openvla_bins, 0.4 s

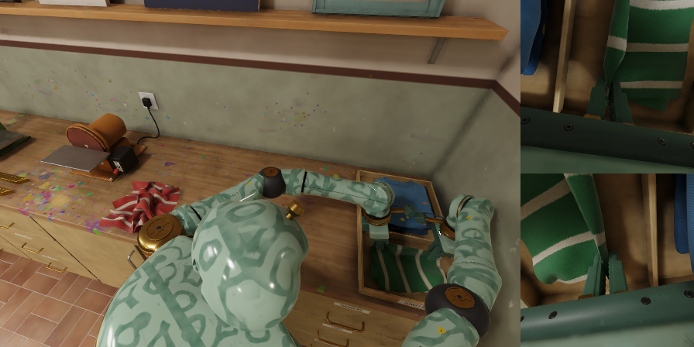R 527 251 744, -1 75 66, 27 -64 72, 7. L 382 223 770, 32 77 55, -29 63 -72, 7. Base. Camera 738, -1 -73 -68

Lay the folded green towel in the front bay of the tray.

129 128 131 129 128 127 41 129 128 131 129 127 127 56 128 128 128
